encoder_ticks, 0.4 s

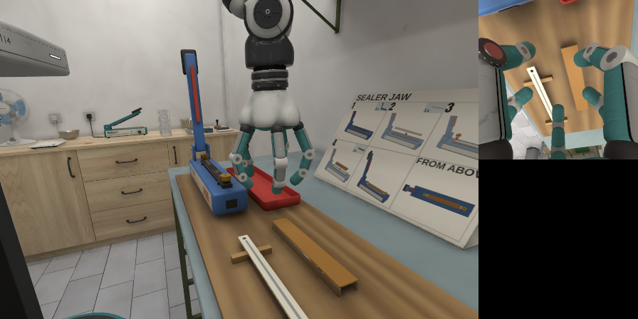R joints 23 60 82 0 38 39, 618 -241 127, 0 0 -100, 46 -89 0, 78, tips 0 -54 147, 41 -13 147, 25 34 147, -26 36 147, -41 -13 147. Torso joints 868. Camera 473 -615 266, 22 94 -25, 97 -24 -4
2315,2735,2979,2050,2475,2491,78,0,-54,147,41,-13,147,25,34,147,-26,36,147,-41,-13,147,868

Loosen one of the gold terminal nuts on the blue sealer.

2295,2707,3037,2047,2447,2774,46,0,-36,147,29,-9,147,18,24,147,-15,21,147,-28,-9,147,868
